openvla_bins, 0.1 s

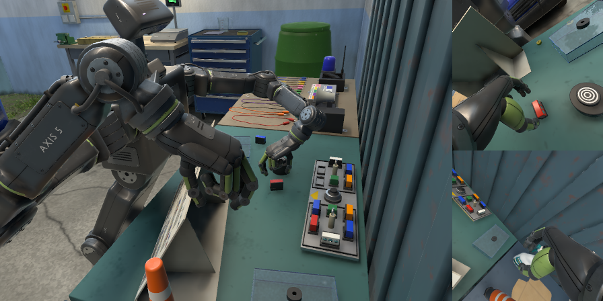R -12 69 456, 5 88 47, 100 -2 -7, 35, tips 15 22 124, 24 72 125, 7 72 125, -10 40 66, -22 39 60. L 174 70 1081, 5 88 47, 100 -5 0, 59, tips 15 -10 124, 24 -84 125, 6 -84 125, -10 -40 66, -21 -39 60. Base. Camera 660, -5 -88 -48

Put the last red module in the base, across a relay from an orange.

128 128 128 128 128 128 95 128 128 128 128 128 128 128 128 128 128 128 128 128 128 128 128 128 128 128 128 128 158 128 128 128 128 128 128 128 128 128 128 128 128 128 128 128 128 128 128
